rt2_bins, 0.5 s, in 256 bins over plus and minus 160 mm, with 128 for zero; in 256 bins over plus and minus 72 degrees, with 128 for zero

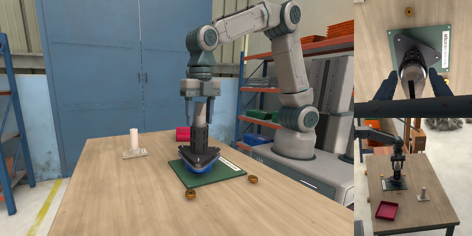R 540 4 162, 0 0 -100, -100 4 0, 56. Camera 797 419 270, -40 -90 -20, -91 40 0

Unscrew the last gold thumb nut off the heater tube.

0 128 128 131 128 128 128 186
